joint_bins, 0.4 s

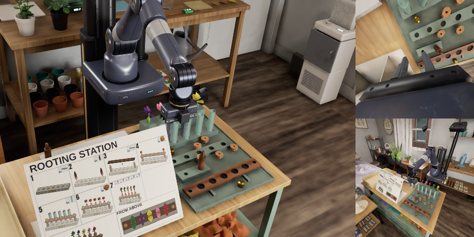R joints 7 49 57 0 74 -2, 627 -70 168, 0 0 -100, 8 100 0, 38. Torso joints 477. Base. Camera 1536 -715 1019, -67 47 -58, 53 85 8

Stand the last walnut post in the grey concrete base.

104 152 95 128 137 152 89 128 128 128 128
